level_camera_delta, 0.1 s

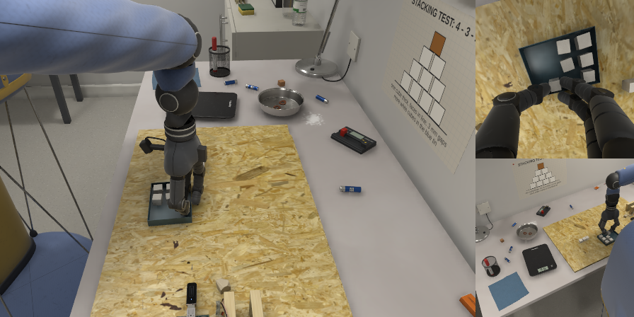R -110 574 609, -1 100 0, 20 1 98, 14, tips 0 -19 176, 15 18 178, -15 17 177. Base. Camera 613, 0 60 80, 100 0 0

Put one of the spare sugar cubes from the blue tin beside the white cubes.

R500499500500500500486t500504499i500496499m500499500 B500500500
